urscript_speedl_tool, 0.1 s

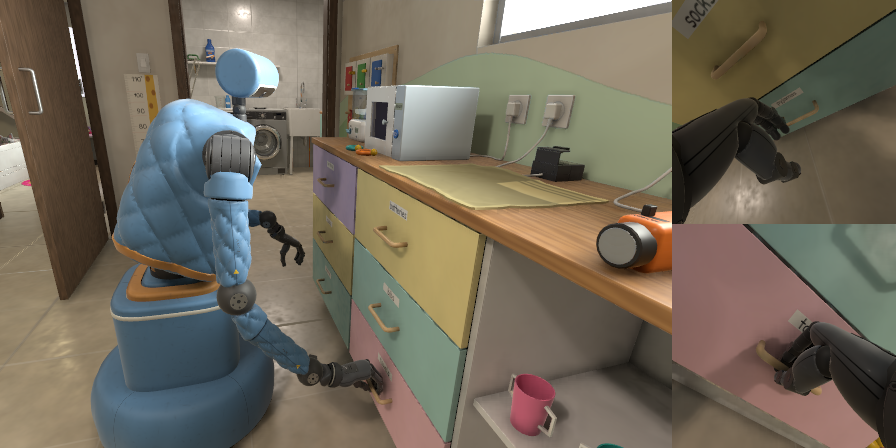R 128 808 873, 52 84 15, 81 -54 23, 0, tips 17 39 123, 24 51 125, 6 50 123, -13 53 121. L -172 667 1418, -5 100 -2, -87 -6 -48, 49, tips 17 -14 124, 27 -79 125, 6 -79 124, -16 -80 121. Camera 1021, 1 33 95, 100 -3 0

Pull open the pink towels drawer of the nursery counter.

speedl(in_tool([0.000, 0.000, 0.000, 0.00, 0.00, 0.00]), a=5) # right
rq_move(255) # right
set_thumb([0.000, -0.007, 0.010]) # right
set_index([0.000, 0.000, 0.000]) # right
set_middle([0.000, 0.000, 0.000]) # right
set_ring([0.000, 0.000, 0.000]) # right
speedl(in_tool([0.000, 0.000, 0.000, 0.00, 0.00, 0.00]), a=5) # left
rq_move(126) # left
set_thumb([0.000, 0.000, 0.000]) # left
set_index([0.000, 0.000, 0.000]) # left
set_middle([0.000, 0.000, 0.000]) # left
set_ring([0.000, 0.000, 0.000]) # left
